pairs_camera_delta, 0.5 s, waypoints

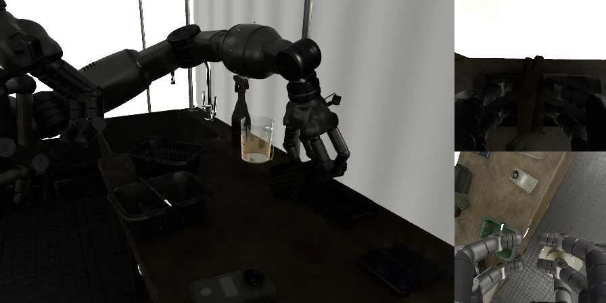R -281 4 601, 32 83 46, -53 56 -64, 25, tips 29 -25 210, 29 25 211, -29 25 211, -29 -25 211. L 269 51 1010, 28 83 49, 46 33 -82, 49, tips 30 41 232, 29 -34 233, -29 -43 234, -29 35 233. Camera 498, 0 -93 -38

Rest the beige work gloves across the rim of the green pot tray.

R: position x=+0 y=+0 z=+0 grip=-1 thumb thumb_x=+0 thumb_y=-1 thumb_z=+0 index index_x=+0 index_y=+0 index_z=+0 middle middle_x=+0 middle_y=+0 middle_z=+0 ring ring_x=+0 ring_y=+0 ring_z=+0 | L: position x=+0 y=+2 z=+1 rotation rx=+0.0 ry=+0.0 rz=+0.0 grip=+4 thumb thumb_x=+0 thumb_y=+3 thumb_z=+0 index index_x=+0 index_y=-3 index_z=+0 middle middle_x=+0 middle_y=-3 middle_z=+0 ring ring_x=+0 ring_y=+3 ring_z=+0
